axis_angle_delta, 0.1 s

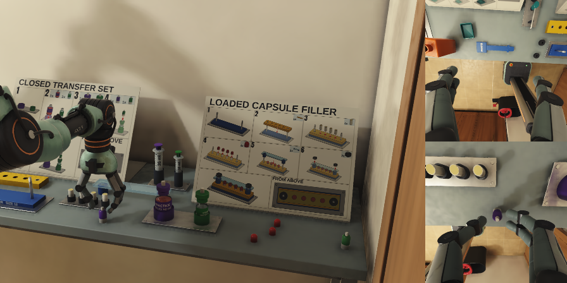R 405 -357 49, 0 0 -100, 8 -100 0, 33, tips 0 -25 145, 12 25 146, -12 24 146. L 411 362 316, 0 0 -100, 0 -100 0, 126, tips 0 75 145, 12 -74 147, -12 -74 147. Base. Camera -577 -864 604, 92 21 -34, 23 -97 2

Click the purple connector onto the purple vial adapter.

right position: 0.0 0.0 -1.6; rotation: 0.35 0.60 -0.72 0.1; gripper: 2.4; thumb: 0.0 0.5 0.0; index: 0.0 -0.4 0.0; middle: 0.0 -0.5 0.0
left position: 0.0 0.0 0.0
base: 0.0 0.0 0.0
